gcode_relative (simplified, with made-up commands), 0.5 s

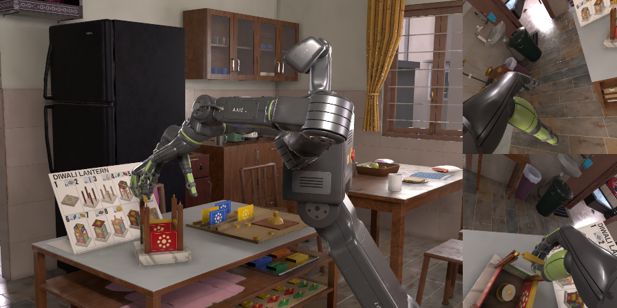R 591 6 216, 2 1 -100, 84 55 2, 8, tips 15 34 124, 24 56 126, 7 57 125, -10 42 56, -22 42 51. L 314 400 325, 1 0 -100, -100 0 -1, 96, tips 15 12 123, 21 -106 124, 4 -106 125, -13 -107 122, -28 -104 102. Base. Camera -218 1554 574, 31 -94 -12, -95 -31 1

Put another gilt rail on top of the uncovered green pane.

T1 G91 G1 X-1.5 Y0.4 Z-17.0 A-0.3 B0.8 C-0.5 S0.0
